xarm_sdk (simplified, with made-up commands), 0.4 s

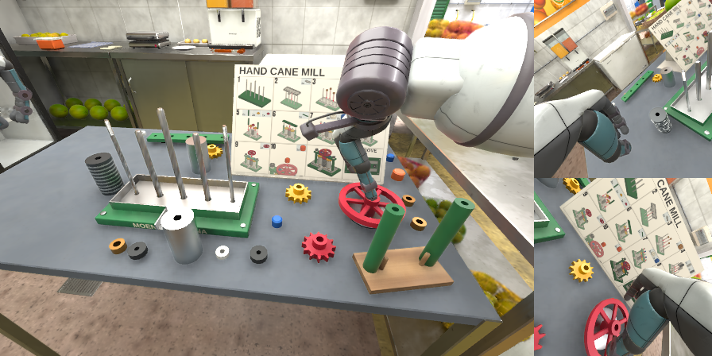R 711 -134 101, -5 -40 -92, 98 13 -11, 60, tips 22 3 154, 22 112 155, 8 55 93. L 672 602 214, 0 1 -100, -97 26 0, 12, tips 21 -41 153, 30 -74 154, 6 -74 154. Base. Head 8 36. Camera 278 11 397, 80 11 -59, 13 -99 0
right.set_servo_cartesian([711.1, -134.5, 101.3, -172.9, 22.4, 100.5])
right.set_gripper_position(427)
right.move_thumb(21.7, 3.1, 153.7)
right.move_index(21.7, 111.8, 154.9)
right.move_middle(8.3, 54.6, 93.3)
left.set_servo_cartesian([671.7, 602.2, 214.1, -180.0, 0.4, -105.0])
left.set_gripper_position(86)
left.move_thumb(21.2, -41.5, 153.5)
left.move_index(29.8, -73.6, 154.1)
left.move_middle(5.8, -74.3, 154.0)
base.move(0.0, 0.0, 0.0)
head.move(7.5, 36.0)

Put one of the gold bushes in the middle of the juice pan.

right.set_servo_cartesian([739.0, -216.1, 71.4, -176.8, 30.1, 102.4])
right.set_gripper_position(273)
right.move_thumb(21.7, 17.5, 153.7)
right.move_index(21.7, 94.5, 154.9)
right.move_middle(8.4, 54.6, 93.1)
left.set_servo_cartesian([671.7, 602.5, 214.0, -180.0, 0.5, -105.0])
left.set_gripper_position(87)
left.move_thumb(21.4, -41.5, 153.5)
left.move_index(29.8, -74.1, 154.3)
left.move_middle(5.7, -74.8, 154.3)
base.move(0.0, 0.1, 0.0)
head.move(7.7, 36.0)
